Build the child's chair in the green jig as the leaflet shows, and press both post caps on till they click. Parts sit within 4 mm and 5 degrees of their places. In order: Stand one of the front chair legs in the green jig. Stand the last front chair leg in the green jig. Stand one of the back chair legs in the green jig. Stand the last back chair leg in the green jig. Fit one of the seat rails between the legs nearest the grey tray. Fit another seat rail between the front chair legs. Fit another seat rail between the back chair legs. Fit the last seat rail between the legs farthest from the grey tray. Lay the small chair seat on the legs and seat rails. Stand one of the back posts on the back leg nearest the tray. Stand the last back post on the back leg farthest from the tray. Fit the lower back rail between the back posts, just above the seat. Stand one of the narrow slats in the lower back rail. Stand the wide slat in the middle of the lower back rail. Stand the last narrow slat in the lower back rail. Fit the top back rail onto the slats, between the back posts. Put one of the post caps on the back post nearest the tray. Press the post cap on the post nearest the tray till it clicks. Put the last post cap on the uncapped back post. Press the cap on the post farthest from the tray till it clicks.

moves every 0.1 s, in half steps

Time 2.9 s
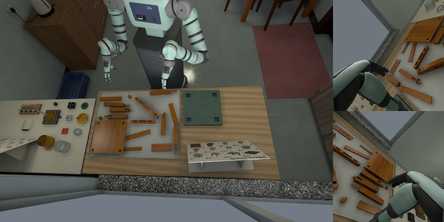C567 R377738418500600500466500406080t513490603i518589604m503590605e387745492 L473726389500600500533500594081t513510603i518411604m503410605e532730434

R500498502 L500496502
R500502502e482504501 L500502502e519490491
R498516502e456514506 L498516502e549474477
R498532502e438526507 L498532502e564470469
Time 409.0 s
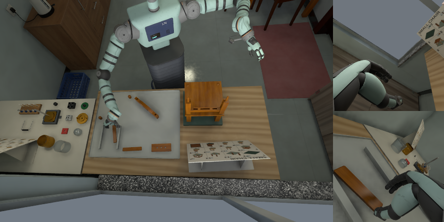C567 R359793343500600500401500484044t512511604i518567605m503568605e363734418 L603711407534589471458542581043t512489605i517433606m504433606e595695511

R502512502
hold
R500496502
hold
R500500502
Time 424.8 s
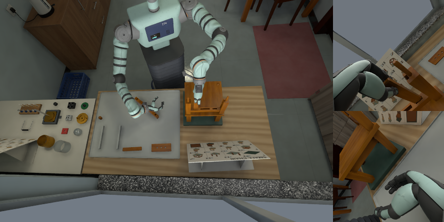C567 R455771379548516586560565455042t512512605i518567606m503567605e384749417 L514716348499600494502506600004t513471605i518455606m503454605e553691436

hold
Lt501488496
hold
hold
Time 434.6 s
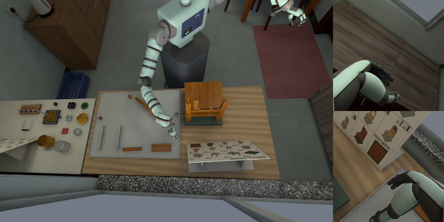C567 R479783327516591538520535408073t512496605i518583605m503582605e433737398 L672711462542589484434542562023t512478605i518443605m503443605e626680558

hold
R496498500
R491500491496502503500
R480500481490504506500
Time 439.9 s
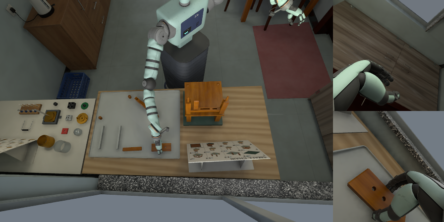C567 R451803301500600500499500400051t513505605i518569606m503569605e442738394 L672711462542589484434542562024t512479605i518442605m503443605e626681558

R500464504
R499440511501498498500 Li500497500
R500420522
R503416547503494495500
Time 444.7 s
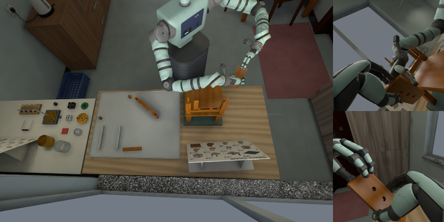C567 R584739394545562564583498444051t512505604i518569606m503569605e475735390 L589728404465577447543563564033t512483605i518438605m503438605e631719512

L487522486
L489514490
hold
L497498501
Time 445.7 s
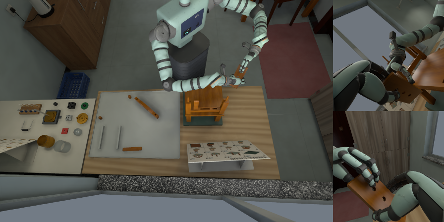C567 R584739394545562564583498444051t512505604i518569606m503569605e475735390 L588731402466577447543563564022t513477605i518443605m503443605e629722509

Lt500496500i500505500m500505500
Lt500496500i500505500m500505500
Lt500495500i500505500m500505500
Lt500495500i500505500m500505500
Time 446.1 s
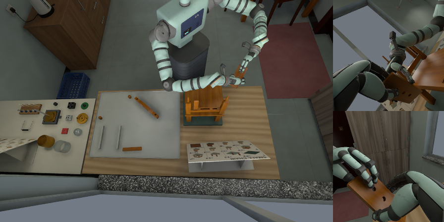C567 R584739394545562564583498444051t512505604i518569606m503569605e475735390 L588731402466577447543563564013t513473605i518448605m503448605e629722509

Lt500495500i500505500m500505500
Lt500495500i500505500m500505500
Li500505500m500505500
Lt500497499i500502499m500501499
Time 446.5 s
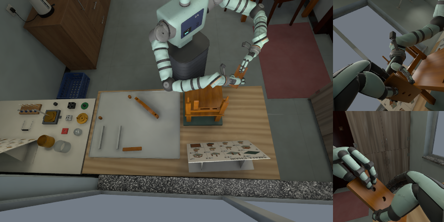C567 R584739394545562564583499444051t512505604i518569606m503569605e475735390 L588731402466577447543563564005t513471606i518453606m503453606e629721509

Lt500492497i500504498m500501498
Lt501487495i499506497m500502498
Lm501503498
Li499507497m501505498
Li500508497
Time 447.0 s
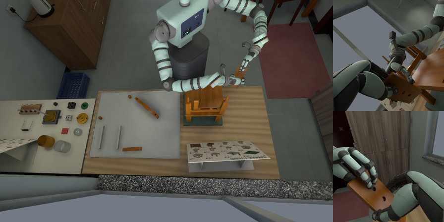C567 R584739394545562564583498444051t512505604i518569606m503569605e475735390 L588731402466577447543563564004t513468604i517453605m504452605e629722509

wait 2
Rt500507500i499496500m501497500
Rt500501500i500501500m500499500
Rt500499500m500501500
Rt500498500i500502500m500502500
Rt500498500i500502500m500503500
Rt500498500i500503500m500503500
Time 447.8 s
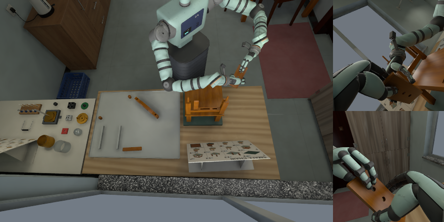C567 R584739394545562564583498444056t512503604i518571606m504571605e475735390 L588731402466577447543563564004t513469604i518453605m504452605e629722509

Rt500493500i500510500m500510500
Ri500510500
Rt501496500
hold
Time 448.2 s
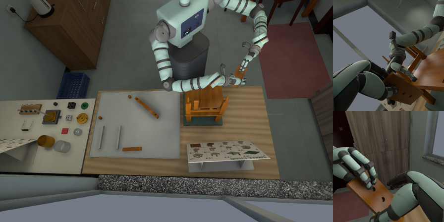C567 R584739394545562564583498444072t513496604i518581606m504581605e475735390 L588731402466577447543563564004t513469604i518453605m504452605e629722509

Rm500501500
Rt500501500
R495492497
R489484490
R485476481
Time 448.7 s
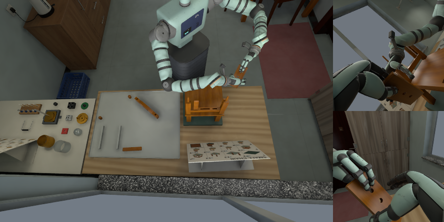C567 R583738392545562564583499444071t513497604i518582606m504581605e474734389 L588731402466577447543563564004t513469604i518453605m504452605e629722509

R480472474
R479472476
R484478483
R489484490
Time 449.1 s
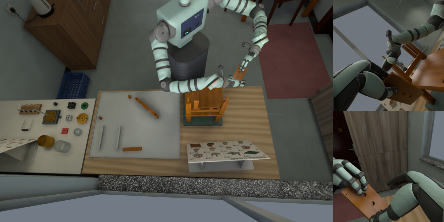C567 R579732387545562564583498444071t513497604i518582606m504581605e471731387 L588731402466577447543563564004t513469604i518453605m504452605e629722509

hold
hold
R499498502 Lt502489496
hold
R492490498498502499500e501504503 L503492495502498501500
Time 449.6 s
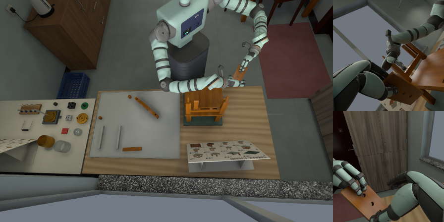C567 R579732386545562564583498444071t513497604i518582606m504581605e471730387 L588731402466577447543563564004t513469604i518453605m504452605e629722509

R482478491494504499500 L510486485503496499500
R466464483487506500500 L520476470505492498500
R449448472481510502500 L532462456512486499500
R438438464476512503500 L533450449519478498500
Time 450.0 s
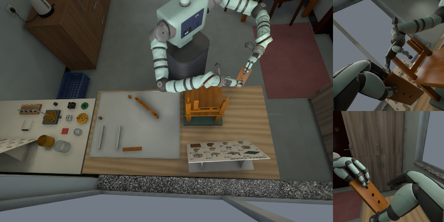C567 R572725382548568556579493440071t513497604i518582606m504581605e465726385 L593727395469580449539560570004t514469604i518453605m504452605e630715504

R427430458473516504500 L528442454527468496500
R422428455470518505500 L516442472532462494500
R420430455468518506500 L501446498532458494500
R418434454468520506500 L480460526532458494500
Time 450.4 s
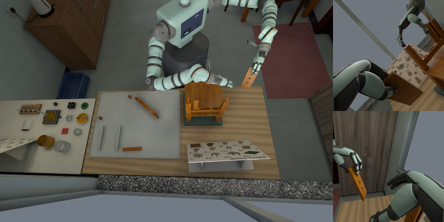C567 R555710371551580532571481432071t513497604i518582606m504581605e450714382 L597716389483591463519540590003t514469604i518453605m504453605e629691496

R418438454467522508500e441454506 L461476550530462495500
R419442452466522510500e445456510 L456488560522470496500e492438507
R417444451466524510500e445456515 L460498556515480497500e495458509
R417448451465526511500 L467504546512488499500e498478508
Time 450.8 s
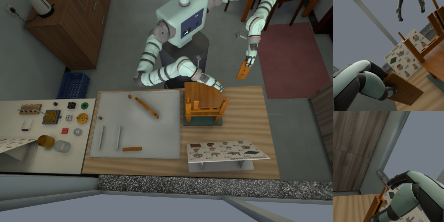C567 R537698358549587501560467427071t513497604i518582606m504581605e436703385 L589714400494597476499524597003t514469604i518453605m504453605e628677498

R418452449465528511500 L476504533508494502500e498488504
R417454446465528511500 L486502520504496500500
R415458447464530513500
R415464447464532513500 L497496505
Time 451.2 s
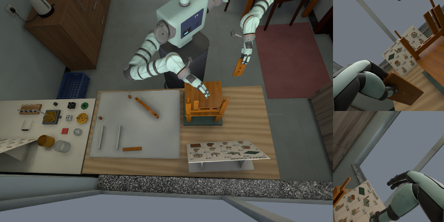C567 R517688345538587467548451427071t513497604i518582606m504581605e424695391 L586715405495598479495521598003t514469604i518453605m504453605e628675499

R416472448464530513500
R423480454467528512500
R437488461472526510500
R450494470478520509500e485506512
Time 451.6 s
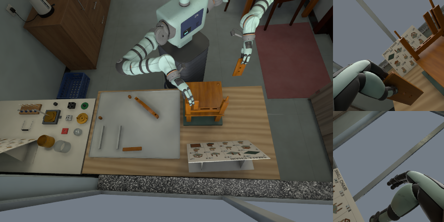C567 R500683334521578441538438431071t513497604i518582606m504581605e416690397 L585714405495598479495520598003t514469604i518453605m504453605e628675499

R465496480486514506500
R479496489491510504500
hold
hold
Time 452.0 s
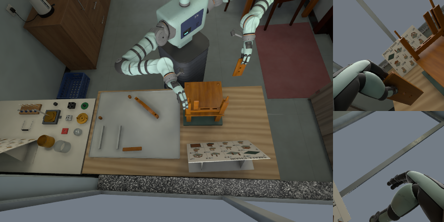C567 R495683330514574434535434434071t513497604i518582606m504581605e414691399 L585715405495598479495520598003t514469604i518453605m504453605e628675499

hold
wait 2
R501498503 L503498504
R502498505
hold
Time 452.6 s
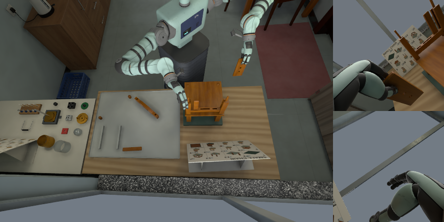C567 R495683330514574434535434434071t513497604i518582606m504581605e414691398 L586715405495598479495520598003t514469604i518453605m504453605e628675499

R500496504
hold
B500500499
B498495491
B494487476
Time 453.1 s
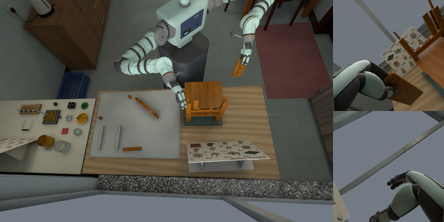C567 R492683330512574433534434433071t513497604i518582606m504581605e412691399 L583715403494598479497520598003t514469604i518453605m504453605e627675498

B490479460
B487472447
B485468439
B484467436
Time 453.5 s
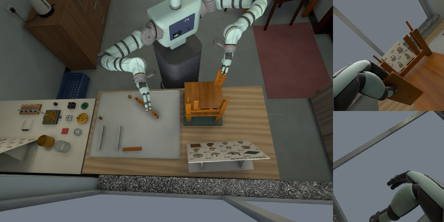C567 R447684332502574432521434428071t513497604i518582606m504581605e385691413 L550715388491598481514520597003t514469604i518453605m504453605e613675477

B485468439
B487472447
B490479460
B494488476
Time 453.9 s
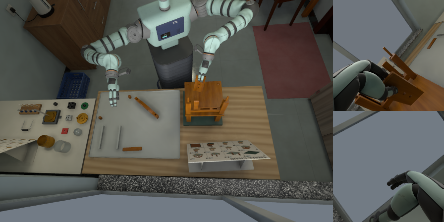C567 R413684340493574433511434426071t513497604i518582606m504581605e360691430 L523714381489598482527520594003t514469604i518453605m504453605e595675458

hold
hold
hold
hold
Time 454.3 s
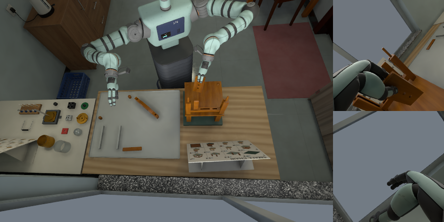C567 R412683341491574433511434426071t513497604i518582606m504581605e358691432 L522715381488598482528520594003t514469604i518453605m504453605e593675456

hold
hold
hold
hold
